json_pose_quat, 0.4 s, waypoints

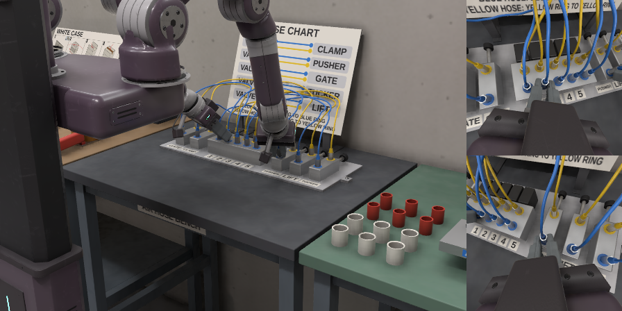R 544 -138 65, 61 32 -73, 47 -88 0, 13. L 549 56 71, 64 -26 -72, -37 -93 0, 13. Base. Camera -730 -1020 621, 73 59 -34, 63 -78 -2
{"right": {"position": [0.544, -0.138, 0.065], "rotation": [0.090, -0.901, -0.225, -0.360], "gripper": 0.013}, "left": {"position": [0.549, 0.056, 0.071], "rotation": [0.070, 0.911, -0.175, 0.367], "gripper": 0.013}, "base": [0.000, 0.000, 0.000]}

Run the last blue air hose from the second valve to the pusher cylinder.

{"right": {"rotation": [0.090, -0.901, -0.225, -0.359], "gripper": 0.028}, "left": {"rotation": [0.069, 0.911, -0.175, 0.366], "gripper": 0.028}}
